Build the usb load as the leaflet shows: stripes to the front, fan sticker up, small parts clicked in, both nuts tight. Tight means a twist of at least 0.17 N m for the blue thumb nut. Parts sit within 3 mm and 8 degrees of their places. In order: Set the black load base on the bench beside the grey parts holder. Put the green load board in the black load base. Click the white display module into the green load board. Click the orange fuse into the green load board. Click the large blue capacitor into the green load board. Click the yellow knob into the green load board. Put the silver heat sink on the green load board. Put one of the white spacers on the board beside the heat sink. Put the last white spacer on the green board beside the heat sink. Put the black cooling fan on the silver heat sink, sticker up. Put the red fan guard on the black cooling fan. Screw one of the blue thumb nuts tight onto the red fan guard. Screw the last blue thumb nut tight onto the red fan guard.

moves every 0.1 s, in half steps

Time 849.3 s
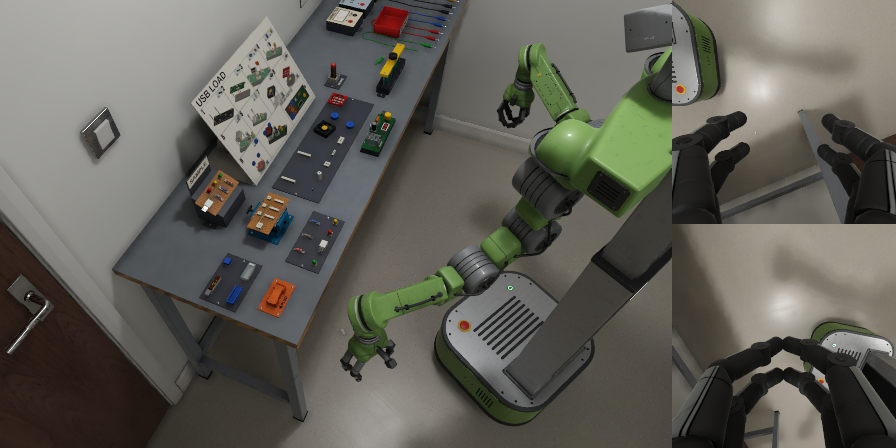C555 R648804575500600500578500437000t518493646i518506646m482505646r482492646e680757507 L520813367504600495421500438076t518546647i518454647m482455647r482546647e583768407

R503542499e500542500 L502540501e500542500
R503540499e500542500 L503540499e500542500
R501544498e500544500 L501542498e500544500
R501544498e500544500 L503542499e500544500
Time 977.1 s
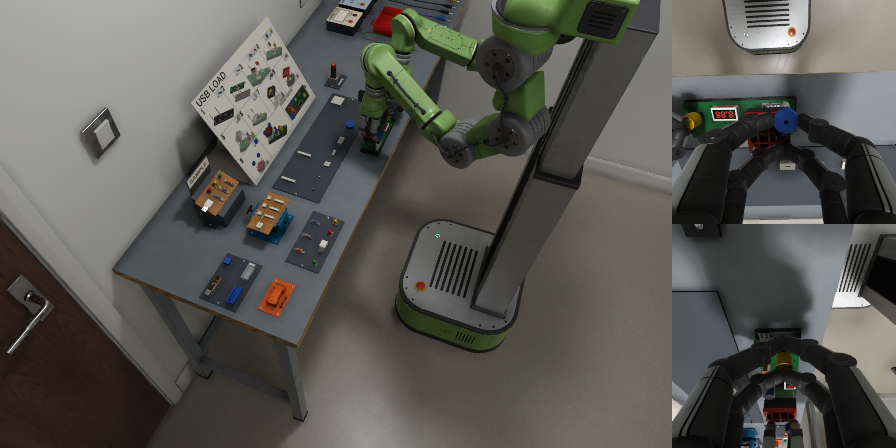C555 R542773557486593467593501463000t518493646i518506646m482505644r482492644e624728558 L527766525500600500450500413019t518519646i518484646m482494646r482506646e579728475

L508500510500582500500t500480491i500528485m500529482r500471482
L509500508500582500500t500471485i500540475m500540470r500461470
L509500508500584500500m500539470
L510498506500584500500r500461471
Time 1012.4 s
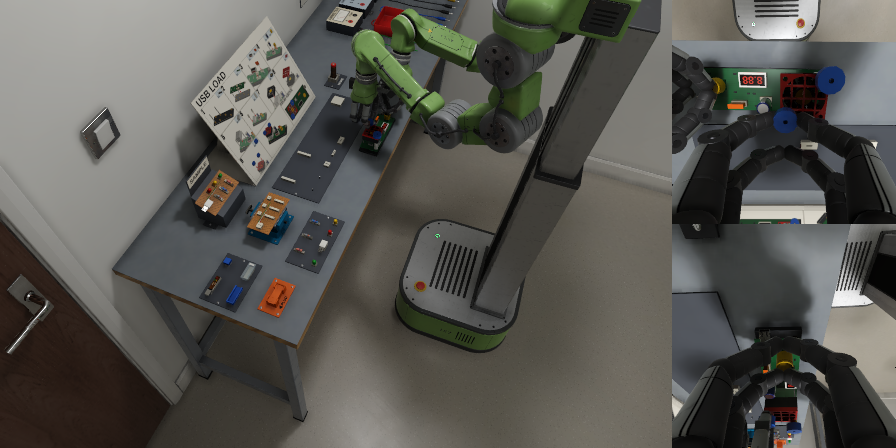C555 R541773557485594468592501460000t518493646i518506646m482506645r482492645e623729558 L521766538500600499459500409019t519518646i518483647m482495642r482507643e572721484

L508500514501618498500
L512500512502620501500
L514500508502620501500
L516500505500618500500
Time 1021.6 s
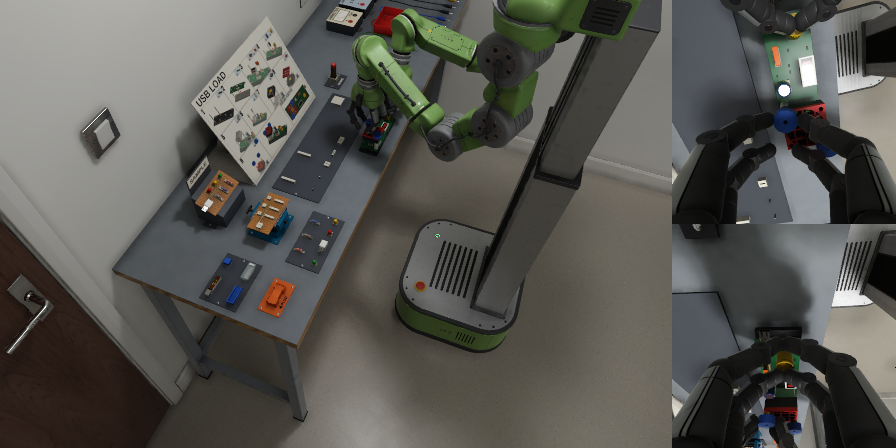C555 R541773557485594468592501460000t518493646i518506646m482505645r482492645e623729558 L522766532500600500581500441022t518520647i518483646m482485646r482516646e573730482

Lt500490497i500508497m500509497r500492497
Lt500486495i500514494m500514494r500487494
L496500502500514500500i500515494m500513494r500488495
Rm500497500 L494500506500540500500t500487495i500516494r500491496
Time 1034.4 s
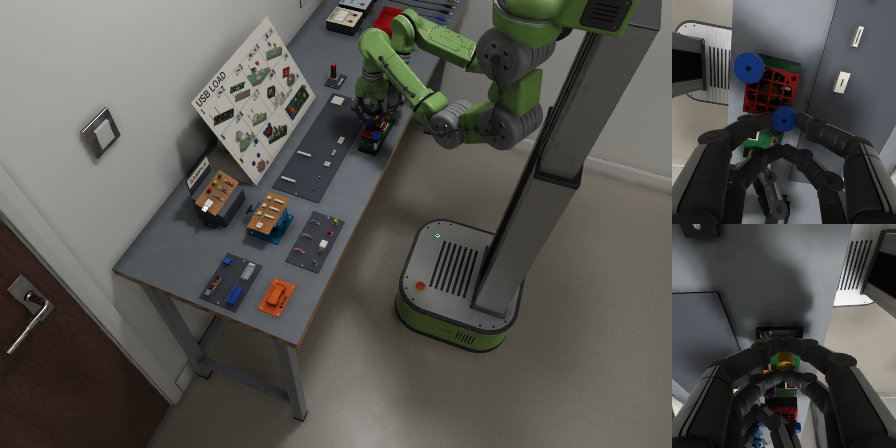C555 R541773557485593468592501460000t518493646i518506646m482506644r482491644e623730558 L525767541501600500403500523016t519516645i518484646m482494645r482503645e574721483

Li501541474
Li501541474
Rm500500501r500500501 L503500499500502500500i502541474
R503508499 L504500498500510500500i502541474
R503512499 L504500498500518500500i502541474
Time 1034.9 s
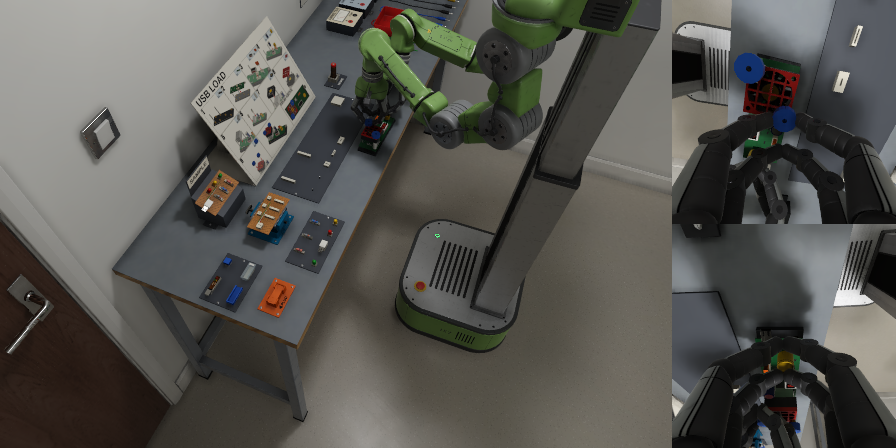C555 R541773557485594468592501460000t518493646i518506646m482506644r482492644e623730558 L525767541501600500403500525016t519516645i518484646m482494645r482503645e574721483

R503514499 L505500499500526500500i502541474
Rr500500501 L505500499500528500500i502540474
Rm500499501 L504500498500520500500i502540474
Rr500501501 Lt498473486i502540474
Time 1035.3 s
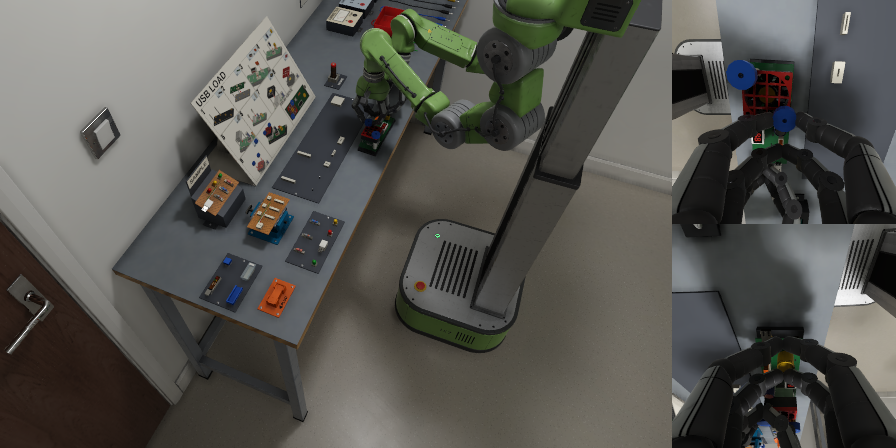C555 R541774557485593467592501460000t518493646i518506646m482506644r482492644e623730558 L526767541500600500409500540016t520516646i518484646m482494645r482503645e574720483

Li502540474
Li502540474
L503500499500502500500i502540474
Rm500498500r500501500 L503500499500510500500i502540474
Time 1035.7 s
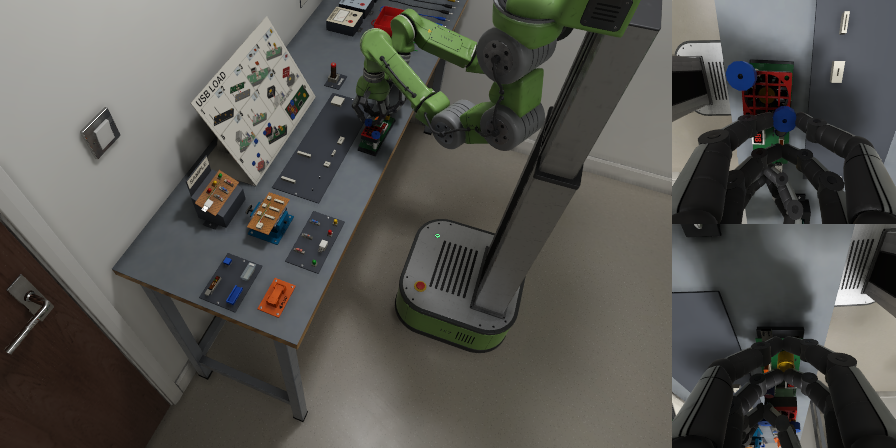C555 R541773557485593467592501460000t518493646i518506646m482506644r482492644e623730558 L526767541500600500409500541016t519516646i518484646m482494645r482503645e574720483

L504500498500520500500i503540474
Rr500502500 L506500497500528500500i503540475
Rm500497501 L506500497500530500500i503540475
L504498498500520500500i503540475
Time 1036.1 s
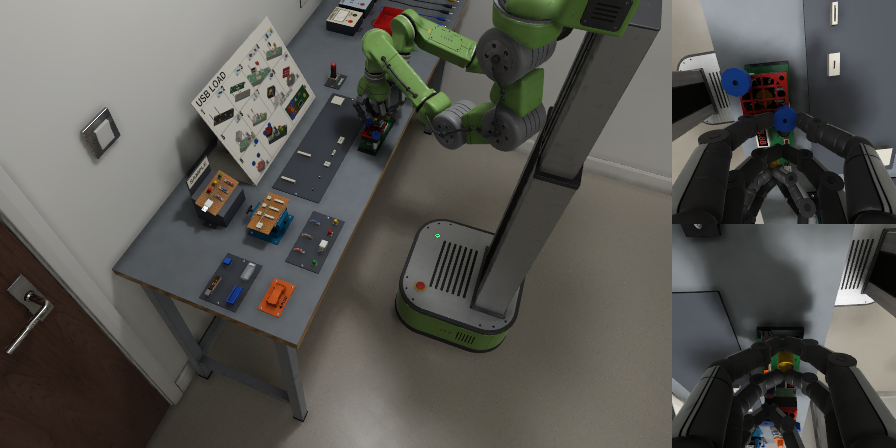C555 R541774557485593467592501460000t518493646i518506646m482506644r482492644e623730558 L527767540500600500416500555016t519517646i518484646m482494645r482503645e575720482

Li503540475
Rm500497500 Li503540475
Rm500497500r500503500 Li503540475
L501500498500504500500i503540475
L503500499500512500500i503540475
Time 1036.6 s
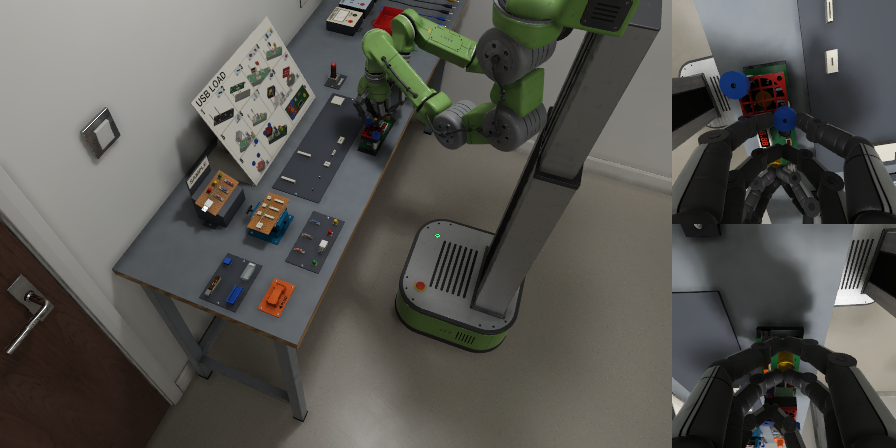C555 R541773557485593467592501460000t518493646i518506646m482506644r482492644e623730558 L527767540500600500418500558016t519517646i518484646m482494645r482503645e575720482

Rm500496500r500503500 L504500498498520499500i503540475
L505500496498528499500i503540475
Rr500504500 L505500496500532500500i503540475
L504500498500524500500i504540475
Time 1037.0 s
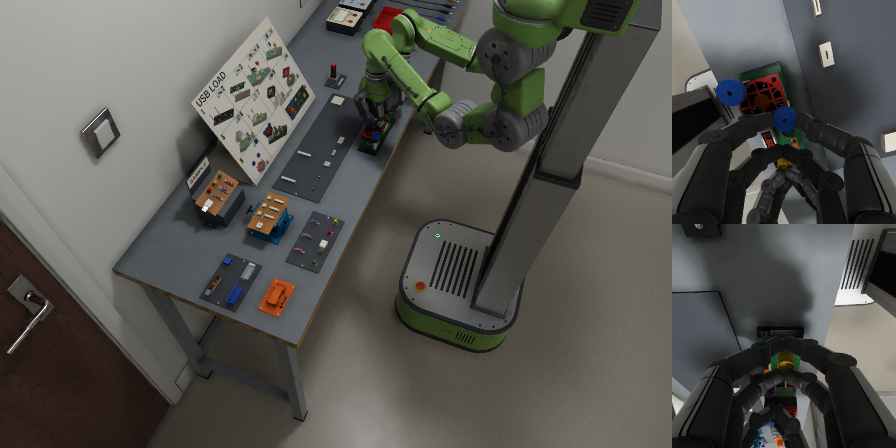C555 R541773557485593467592501460000t518493646i518506646m482506644r482492645e623730558 L528767540500600500429500570016t519517646i518484646m482494645r482503645e576719482

Rm500495500 Li504540475
Li504540474
Li504540475
Rr500504500 Li504540475
L502498497500512500500i504540475
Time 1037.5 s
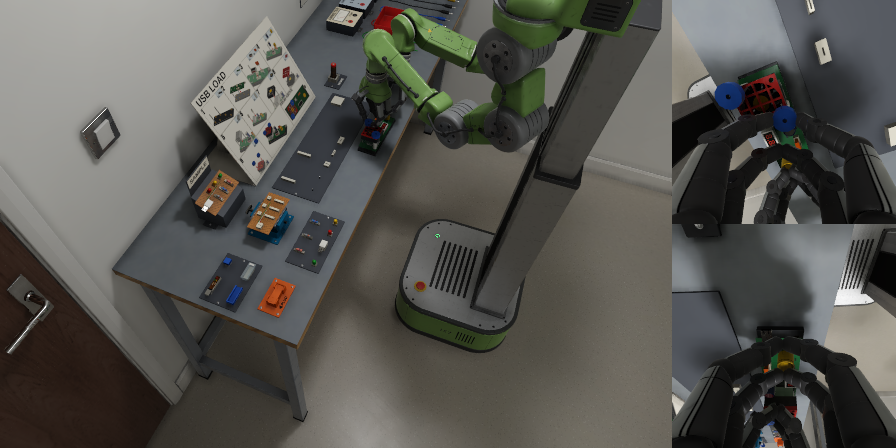C555 R541773557484593467592501460000t518493646i518506646m482506645r482492645e623730558 L528767540500600500432500573016t520517646i518484646m482494645r482503645e576719482

L503498495500524500500i504540474
Rm500494499r500504499 L505500496500532500500i504540474
Rr500504499 L505500496500534500500i504540474
L503500495500524500500i504540475
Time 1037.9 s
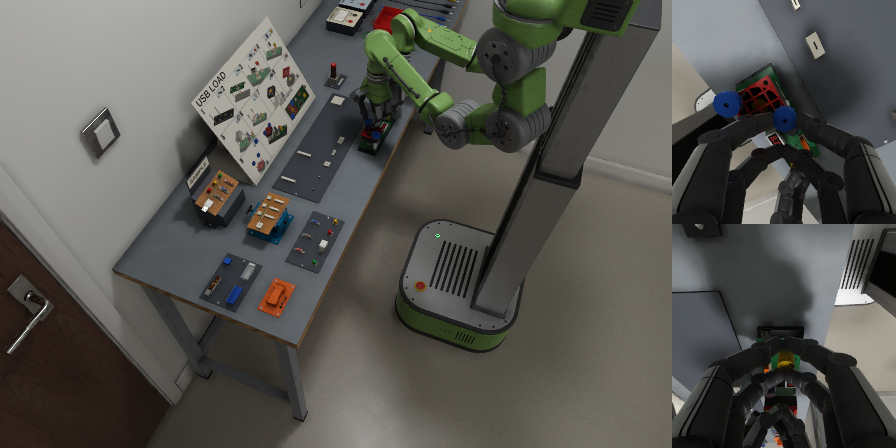C555 R541773557484593467592501460000t518493646i518506646m482506645r482493645e623730558 L528767539500600500446500584016t520517646i518484646m482494645r482503645e576718481

Li504540475
Rr500505499 Li505540474
Li505540474
L501498498500504500500i505540475
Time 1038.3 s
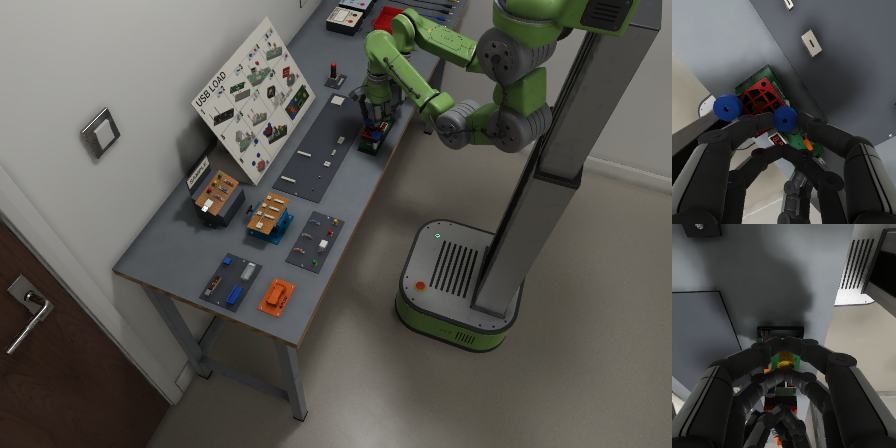C555 R541773557484593467592501460000t518493646i518506646m482506645r482493645e623730558 L529767539500600500450500586016t520517646i518484646m482494645r482503645e577718480

L501500498500514500500i505540474
L502500497500524500500i505540474
L503498495500532500500i505540475
L503500495500534500500i505540475
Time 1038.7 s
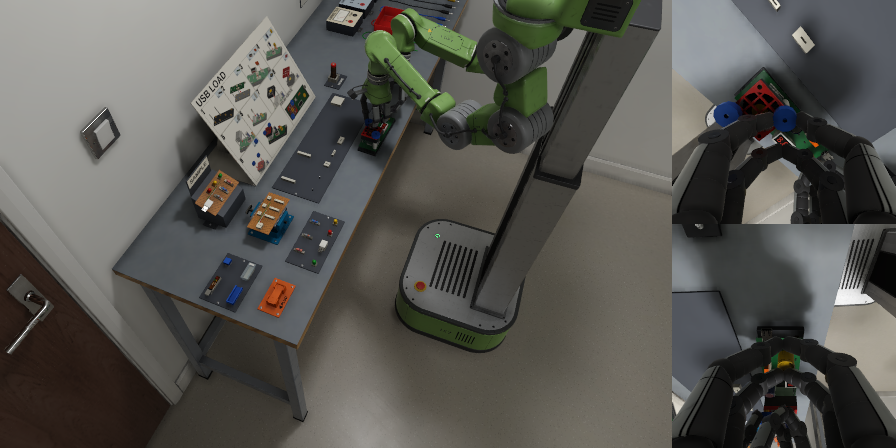C555 R541773557484593467592501460000t518493646i518506646m482506645r482493645e623730558 L529767538500600500464500593017t520517646i518484646m482494645r482503645e577718480

L502500497500524500500i505540474
Li505540474
Li506540474
Rm500494499 Li506540474
Lt498478489i503534481m500531480r500469479
Lt499491497i502514495m500513494r500487494
Lt500501500i500500501m500500501r500501500
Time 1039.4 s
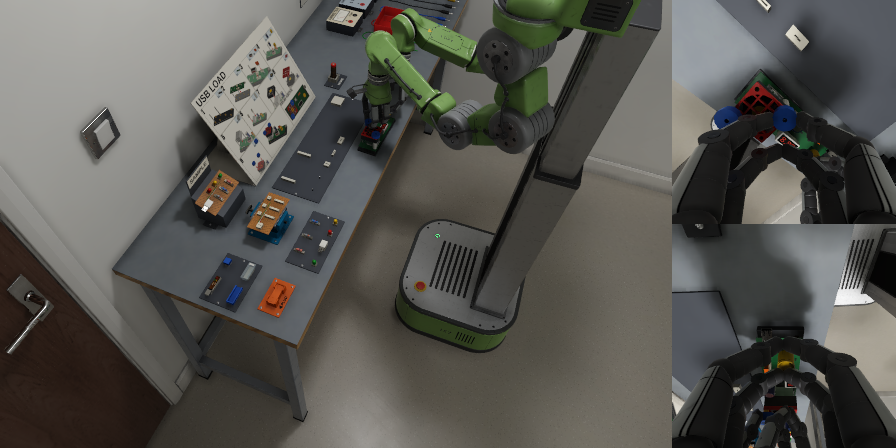C555 R541773557484593467592501460000t518493646i518506646m482506645r482493645e623730558 L529767538500600500470500595017t520517646i518484646m482494646r482504646e577717479

Lt500501500i500499500m500499500
Rm500494499 Lt500501499i500499499m500499499r500501499
L498500499t500501499i500498499m500498499r500501499
Lt499504500i500495500m500494500r500505500
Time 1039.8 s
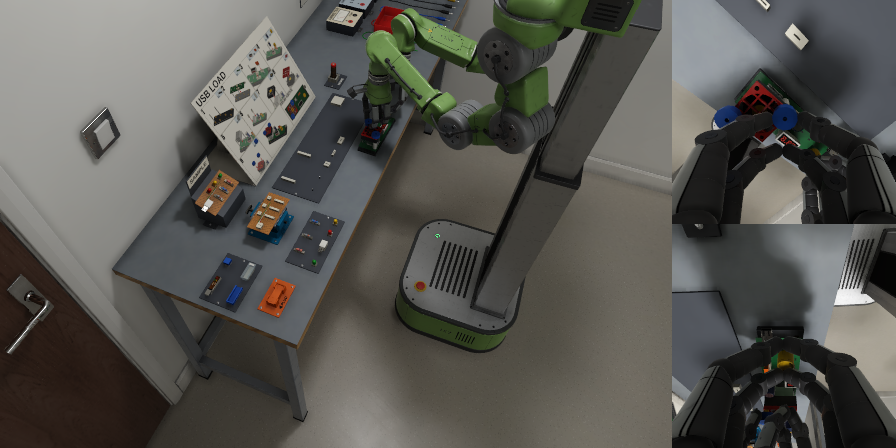C555 R541773557484593467592501460000t518493646i518506646m482505645r482492645e623730558 L529767538500600500471500596023t520520646i518481646m482491646r482506646e577717479

Lt499507500i500493500m500487500r500513500
Lt499506501i500496500m500488501r500515501
Lt499502501i500499500
Lt499498500i500501500
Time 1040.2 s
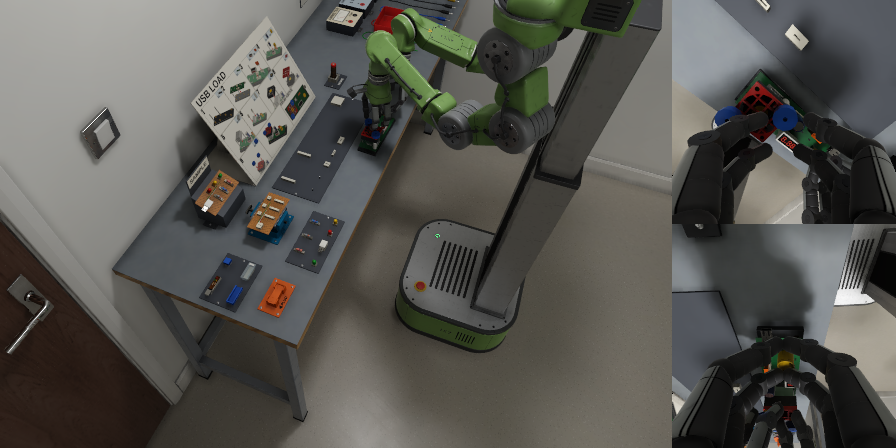C555 R541773557484593467592501460000t518493646i518506646m482505645r482492645e623730558 L529766538500600500471500596034t519527646i518476646m482479646r482520646e577717479

R502506497t500498500i500501500m500499500r500501500 L500490500t499496500
R502492497t500489500i500511500m500509501r500492501 L498476499t500501500i500497500m500495500r500505500
R501464498t500483500i500519501m500517501r500485501 L491456495t500508500i500491500m500490500r500510500
R501434498m500517501r500486501 L481442489t500512500i500488500m500487500r500513500
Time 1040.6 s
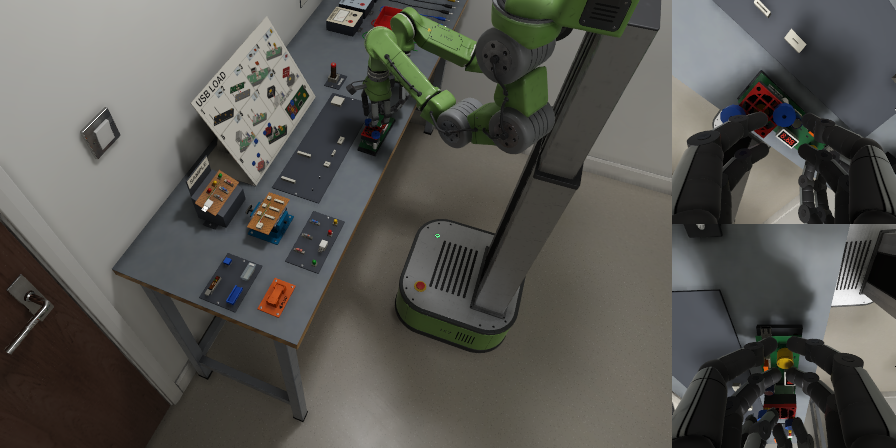C555 R541771557485594468592501460015t518483646i518514646m482512646r482486646e623729558 L528762537500600500471500596037t518527647i518474646m482474647r482526647e577715480

R502420497 L462442478
R502422497i500504500m500505500r500496500 L440454467
R501436498t500500501i500501500 L427464462t500501500
R500458500 L426470464
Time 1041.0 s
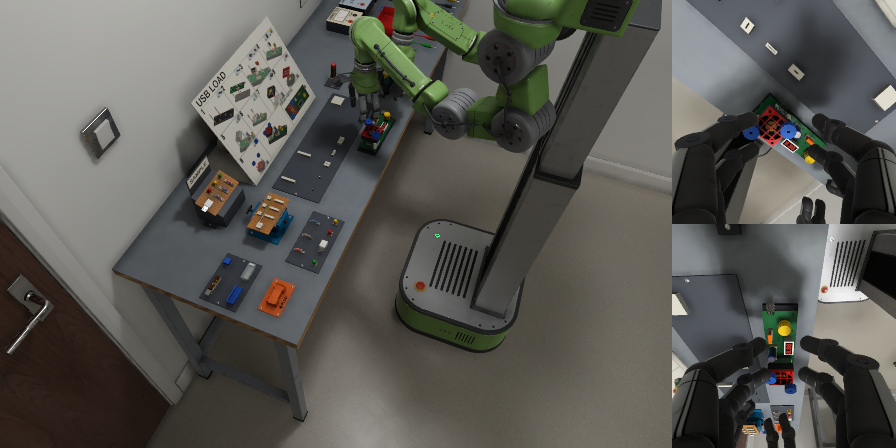C555 R541755557485594468592501460033t518475646i518524647m482523647r482477647e620725559 L517752532500600500471500596054t518535646i518465646m482465647r482535647e572709481

R500480500i500499499 L441476470
R501492498t500501500 L463484480
L484492491
L498496496
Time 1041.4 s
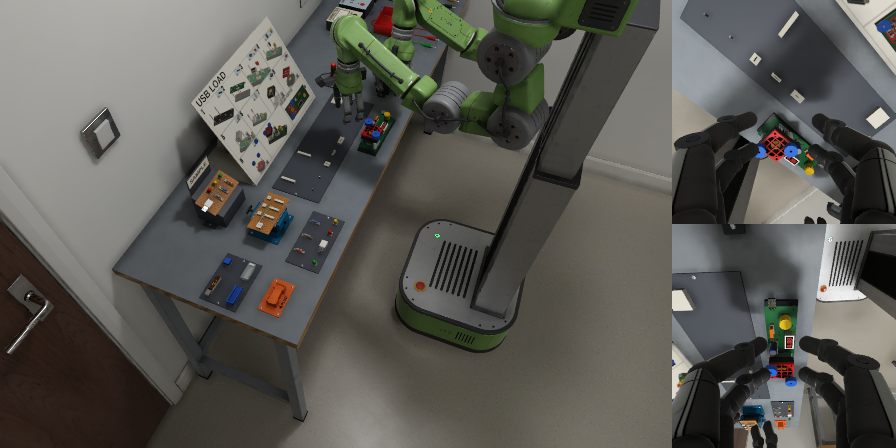C555 R541753557486594468592501460031t518476647i518523646m482523646r482477647e619724559 L508749528500600500471500596055t518535646i518465646m482465647r482535647e567706482

Rt500501500
L503500499500502500500
hold
hold
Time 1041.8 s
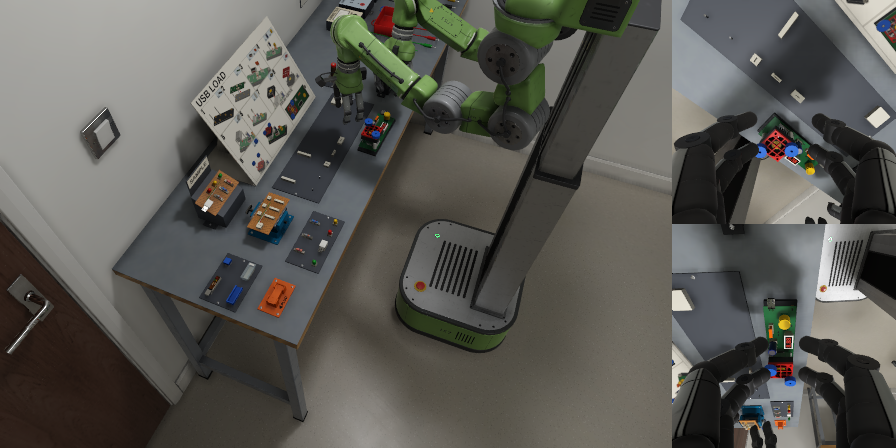C555 R541753557486594468592501460030t518477647i518523646m482523646r482477647e619724559 L508749528500600500472500596055t518535646i518465646m482465647r482535647e567706482

hold
hold
R503500499 L504498498
R504500500 L505498499
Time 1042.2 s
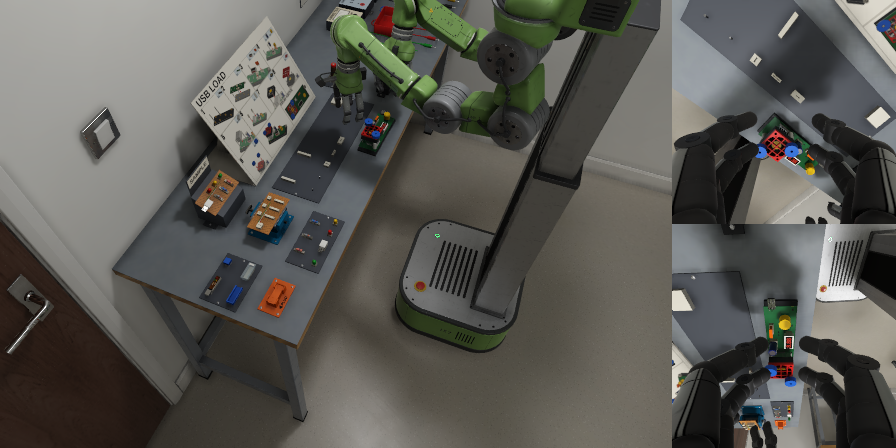C555 R541753557486594468592501460030t518477647i518523646m482523646r482477647e619724559 L508749527500600500472500596055t518535646i518465646m482465647r482535647e567706482

hold
hold
hold
hold
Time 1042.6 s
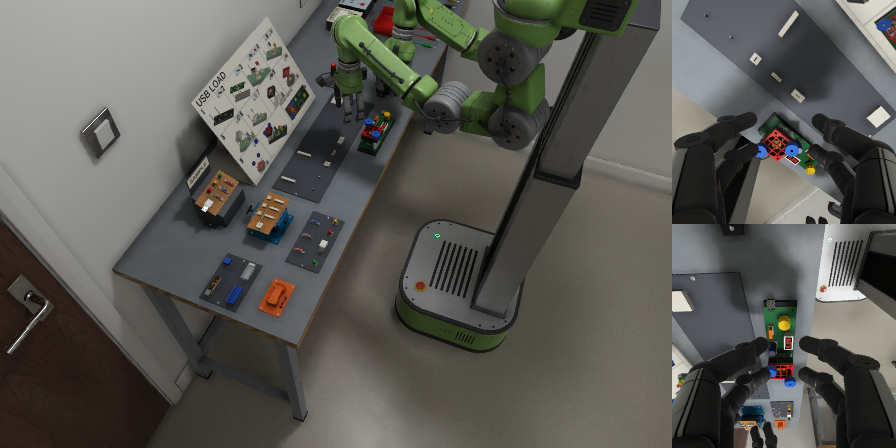C555 R541753557486594468592501460030t518477647i518523646m482523646r482477647e619724559 L508749528500600500472500596055t518535646i518465646m482465647r482535647e567706482

hold
hold
hold
hold
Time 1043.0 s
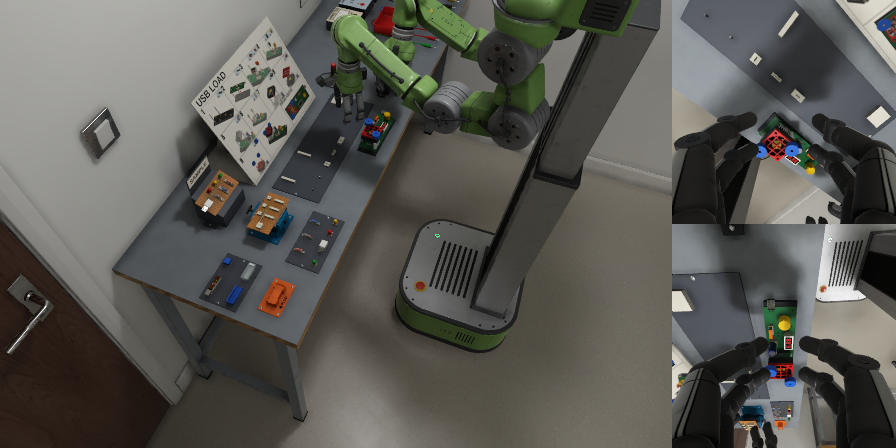C555 R541753557486594468592501460030t518477647i518523646m482523646r482477647e619724559 L508749528500600500472500596055t518535646i518465646m482465647r482535647e567706482

done
